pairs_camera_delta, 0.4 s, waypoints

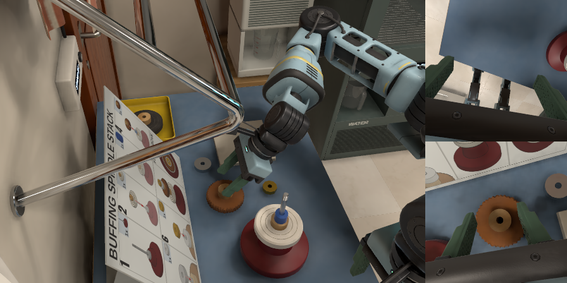R 30 90 963, -58 62 53, -15 -72 67, 56. L 230 223 557, -2 69 72, -34 -68 65, 110. Base. Camera 828, 2 -69 -72

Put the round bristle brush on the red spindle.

R: position x=-1 y=+24 z=+26 rotation rx=+0.0 ry=+0.1 rz=+0.0 | L: position x=+0 y=+0 z=+0 | base forward=+0 left=+0 turn_left=+0.0
